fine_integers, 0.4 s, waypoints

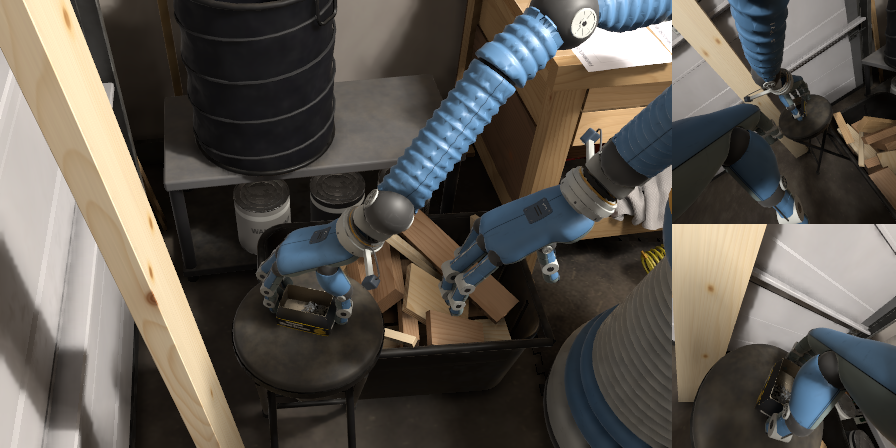R 897 -68 187, -1 0 -100, 90 -43 -1, 106, tips 26 10 198, 37 142 200, 7 142 199, -22 137 194. L 571 45 343, 0 0 -100, -100 0 0, 154, tips 26 17 196, 37 -167 198, 7 -168 200, -22 -169 194. Camera 991 823 1318, -11 -69 -71, -99 16 0
89694,-6771,18680,-26548,-16672,200,10613,2629,1008,19818,3702,14178,19977,720,14243,19921,-2163,13685,19352,57113,4539,34263,22170,-22193,-21,15360,2647,1733,19638,3710,-16715,19846,707,-16778,19953,-2205,-16859,19366

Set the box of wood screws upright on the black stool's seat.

89721,-6802,18606,-26538,-16700,-21,9156,2726,3447,19721,3683,12692,19977,722,13272,19838,-2164,13670,19350,57088,4540,34288,22160,-22184,-29,15360,2646,1732,19638,3710,-16713,19847,707,-16776,19954,-2205,-16859,19366
